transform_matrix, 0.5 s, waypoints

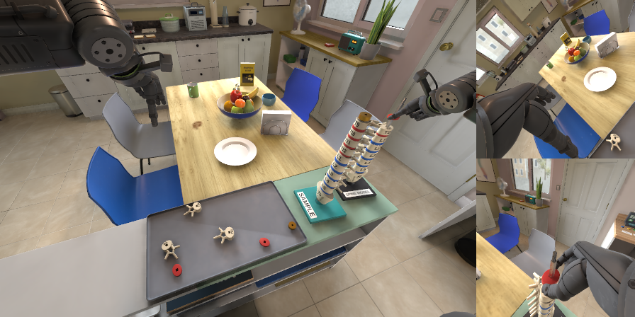R 575 -569 353, 49 23 -84, 43 -90 0, 19, tips 13 16 104, 12 59 105, 5 37 57, -9 35 51, -18 34 46. L 555 119 435, 0 0 -100, -100 0 0, 81, tips 13 10 103, 18 -89 104, 3 -90 105, -11 -90 102, -24 -88 86. Base. Head -8 44. Camera 135 -13 663, 71 -10 -70, -14 -99 0
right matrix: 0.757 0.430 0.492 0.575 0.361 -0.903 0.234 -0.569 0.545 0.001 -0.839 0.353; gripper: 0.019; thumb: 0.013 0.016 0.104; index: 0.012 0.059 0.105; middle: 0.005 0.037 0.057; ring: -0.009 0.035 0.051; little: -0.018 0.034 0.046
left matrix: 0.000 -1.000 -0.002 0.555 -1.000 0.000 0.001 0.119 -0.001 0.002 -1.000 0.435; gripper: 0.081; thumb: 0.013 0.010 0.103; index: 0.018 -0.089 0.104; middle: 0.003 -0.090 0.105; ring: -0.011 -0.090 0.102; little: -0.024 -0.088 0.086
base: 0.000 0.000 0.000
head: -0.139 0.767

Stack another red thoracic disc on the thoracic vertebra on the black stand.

right matrix: 0.757 0.431 0.492 0.574 0.362 -0.902 0.234 -0.570 0.545 0.001 -0.839 0.320; thumb: 0.013 0.015 0.104; index: 0.012 0.061 0.105; ring: -0.009 0.035 0.050; little: -0.018 0.034 0.045
left matrix: 0.000 -1.000 -0.002 0.556 -1.000 0.000 0.000 0.119 0.000 0.002 -1.000 0.435
head: -0.141 0.767
